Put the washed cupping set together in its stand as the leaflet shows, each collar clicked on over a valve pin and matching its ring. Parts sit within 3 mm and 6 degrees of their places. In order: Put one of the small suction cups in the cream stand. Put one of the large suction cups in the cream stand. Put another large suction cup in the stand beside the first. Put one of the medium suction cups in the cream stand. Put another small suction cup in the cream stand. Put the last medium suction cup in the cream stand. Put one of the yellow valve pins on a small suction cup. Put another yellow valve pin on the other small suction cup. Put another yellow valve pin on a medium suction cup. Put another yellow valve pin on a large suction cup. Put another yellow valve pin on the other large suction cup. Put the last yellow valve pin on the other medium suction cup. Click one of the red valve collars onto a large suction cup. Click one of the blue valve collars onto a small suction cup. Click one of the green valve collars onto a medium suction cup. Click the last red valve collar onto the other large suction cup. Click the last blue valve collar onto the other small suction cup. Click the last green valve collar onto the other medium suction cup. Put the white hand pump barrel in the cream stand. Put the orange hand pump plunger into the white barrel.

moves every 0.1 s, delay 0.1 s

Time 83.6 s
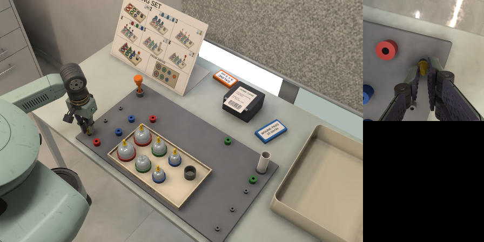C550 R418748449500600500410500543008e343704401

R501487499
R503472498
R509459494e508476501
R517454488e513471504
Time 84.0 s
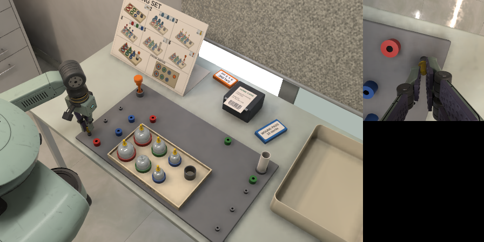C550 R418742449500600500410500543007e344702402

R528458480e517469507
R537468474e520473512
R543478470e523481520
R547484468e526493531
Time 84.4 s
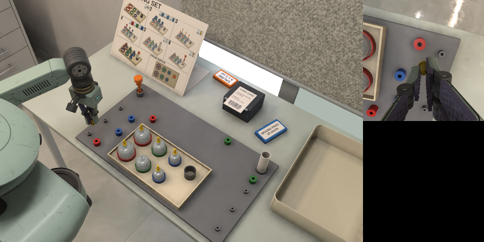C550 R429726442499600501410499543007e350689404

R547489468e530500537
R548490467e536498538
R547491467e539491532
R547494467e543490530
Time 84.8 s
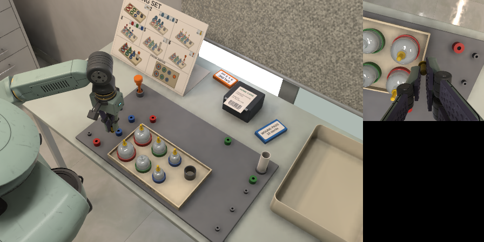C550 R448720428499600501410499543007e363686418

R544505470e542494527
R540517472e537495521
R525524482
R511525492
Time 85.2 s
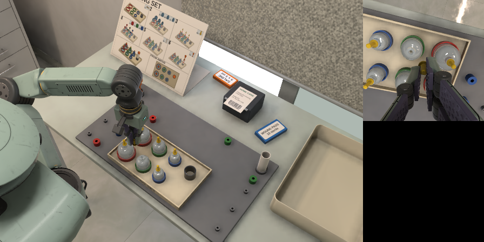C550 R467721416499600500410499543007e381682429

R503517498
hold
hold
hold
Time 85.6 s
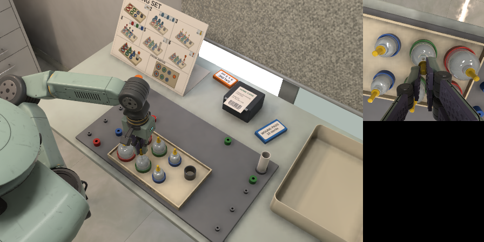C550 R470728413500600500410500543007e383684431

R500504501
R500508500
R500509500
R500508500
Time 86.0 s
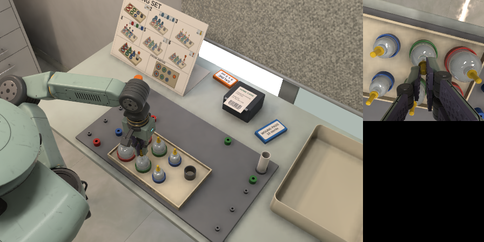C550 R470730413500600500410500543007e383684431

R500508500
R500508500
hold
hold
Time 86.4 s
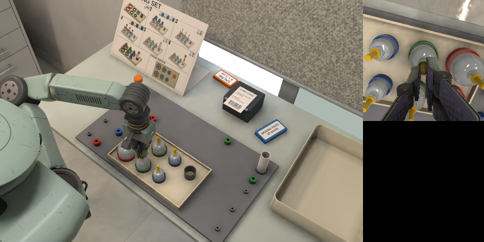C550 R470734414500600500410500543007e382686432

hold
R500500500500500500512
hold
hold
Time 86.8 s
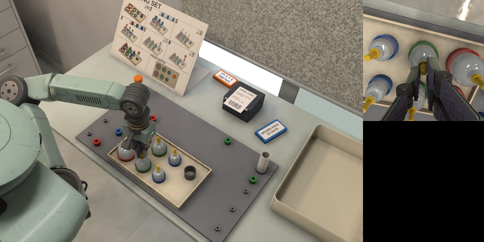C550 R470734414500600500410500543011e382686432

hold
hold
hold
R499493501
R497481502
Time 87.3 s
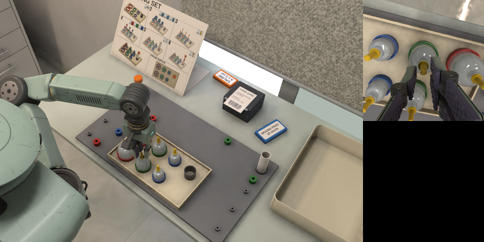C550 R470733414500600500410500543019e382686432

R487473507500500500520e488496491
R473471515e475502487
R461478522e465513486
R454489525e461523486
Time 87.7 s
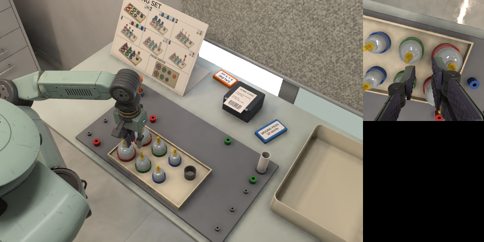C550 R462722418500600500410500543026e377685429

R451498527e457520477
R449503528e454506461
R450510527e457502456
R453519526e462504457
